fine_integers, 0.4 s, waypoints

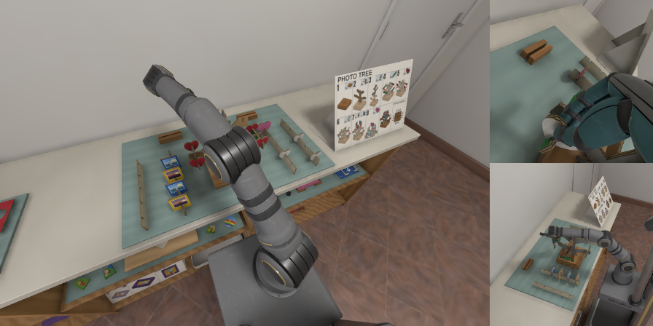R 565 49 162, 12 1 -99, 4 -100 -1, 3, tips 13 31 105, 17 46 105, 3 46 105. Base. Head -23 51. Camera 10 129 577, 58 -25 -78, -39 -92 0
56484,4929,16194,-31254,-695,-1928,272,1271,3076,10461,1743,4628,10519,313,4589,10529,0,0,0,-4051,8878

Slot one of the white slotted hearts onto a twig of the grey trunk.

56401,4907,15274,-31222,-825,-1817,36,1361,3561,10289,1787,4329,10412,324,4426,10464,-2,2,2,-4031,8865
